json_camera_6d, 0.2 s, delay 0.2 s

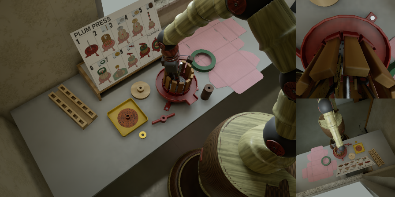R 139 -89 1124, 23 51 83, 22 -86 46, 20. Base. Camera 1831, 2 -47 -88
{"arm": {"position": [0.139, -0.089, 1.124], "rotation": [-0.948, -0.077, 0.307, 0.220, -0.857, 0.465], "gripper": 0.020}, "base": [0.000, 0.000, 0.000]}

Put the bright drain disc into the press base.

{"arm": {"position": [0.139, -0.089, 1.124], "rotation": [-0.948, -0.077, 0.307, 0.220, -0.858, 0.465], "gripper": 0.035}, "base": [0.000, 0.000, 0.000]}
